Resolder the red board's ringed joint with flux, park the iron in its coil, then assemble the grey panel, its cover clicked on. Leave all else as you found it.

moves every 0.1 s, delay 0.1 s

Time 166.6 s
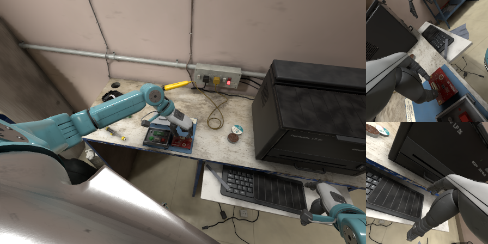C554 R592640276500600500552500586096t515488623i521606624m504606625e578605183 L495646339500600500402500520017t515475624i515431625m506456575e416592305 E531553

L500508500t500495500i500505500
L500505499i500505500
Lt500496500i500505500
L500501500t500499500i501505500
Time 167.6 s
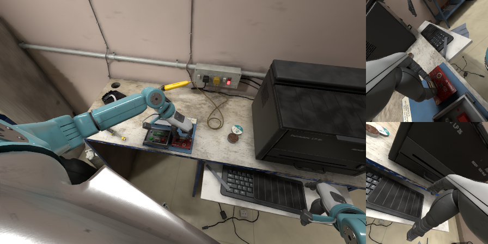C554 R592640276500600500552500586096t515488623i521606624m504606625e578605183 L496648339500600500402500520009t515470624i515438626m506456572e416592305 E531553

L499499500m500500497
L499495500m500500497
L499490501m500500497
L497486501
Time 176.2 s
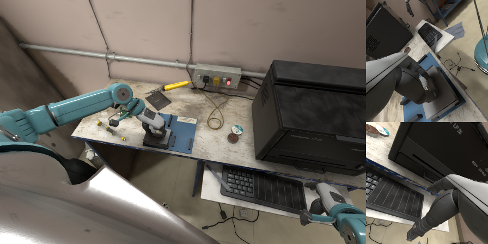C554 R596638274500600500552500585096t515488623i521606624m504606625e582603181 L474643339499600501402499518019t515477624i516431625m507456563e400579300 E531553

hold
hold
hold
L500503500
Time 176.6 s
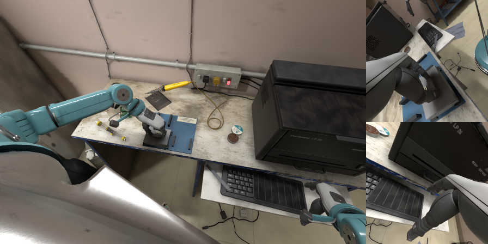C554 R596638274500600500552500585096t515488623i521606624m504606625e582603181 L474643339499600501402499518019t515477624i516431625m507456563e400579300 E531553

L500506500
L499509500
L499512500
L499514499
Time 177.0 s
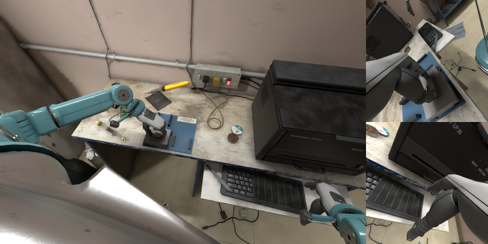C554 R596638274500600500552500585096t515488623i521606624m504606625e582603182 L474644340500600501402500518019t515478624i516432625m507456563e401579300 E531553

L499516499
hold
hold
L498514499
L498510499
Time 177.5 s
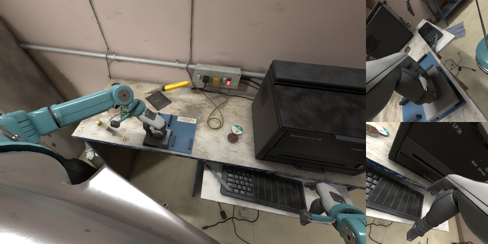C554 R596638274500600500552500585096t515488623i521606624m504606625e581603182 L474644340499600501402499518020t515479624i516433625m507456563e401580300 E531553

L498506499
L498501499
L498498499
L499496500
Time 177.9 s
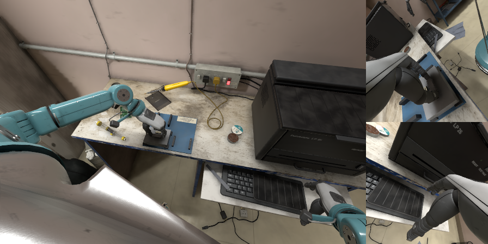C554 R596638274500600500552500585096t515488623i521606624m504606625e582603181 L474644339499600500402499518019t515478624i516432625m507456563e400579300 E531553

L500495500
hold
hold
hold
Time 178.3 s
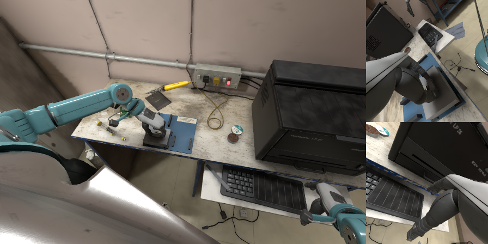C554 R596638274500600500552500585096t515488623i521606624m504606625e582603181 L474642339499600501402499518019t515477624i516432625m507456563e400578300 E531553

L500501501
L500503501
L500503500
L500503500t501491498i501510498
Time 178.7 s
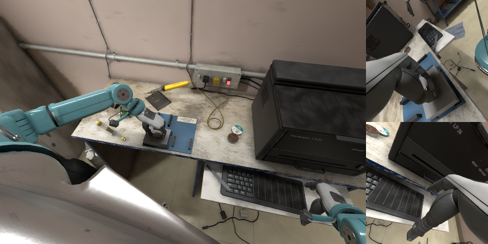C554 R596638274500600500552500585096t515488623i521606624m504606625e582603181 L474643339499600500402499518019t515477624i516431625m507456563e400579300 E531553

Lt500497499i500503499
Lt500501500i500499500
Lt500501500i500498500
Lt500501500i500498500
Lt500502500i500497500
Lt500502500i500497500
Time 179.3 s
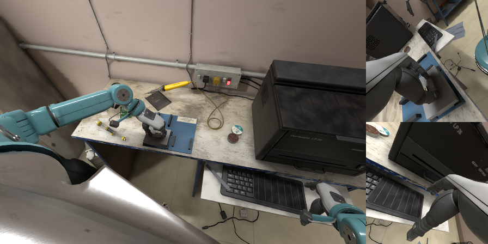C554 R596638274500600500552500585096t515488623i521606624m504606625e582603181 L474644339499600501402499518024t515480624i516428625m507456563e400579299 E531553

hold
Lt500502500i500496500
L500498500t500507500i500489500m500501505
L499494499t500510500i500485500m500500506
L497487498500499500500i500490500m500500506
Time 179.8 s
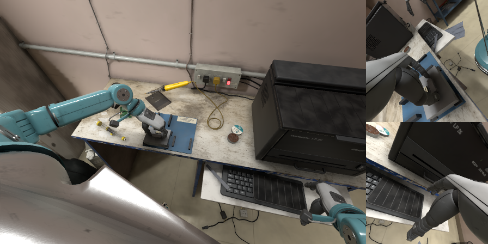C554 R596638274500600500552500585096t515488623i521606624m504606625e582603181 L474643339499600501402499518031t515485624i516421625m507456566e400579300 E531553

L492482497500497499500i500497500m500500506
L485477495499494497500m500501505
L478474491499491495500i500502500
L476474489499490494500e469464483
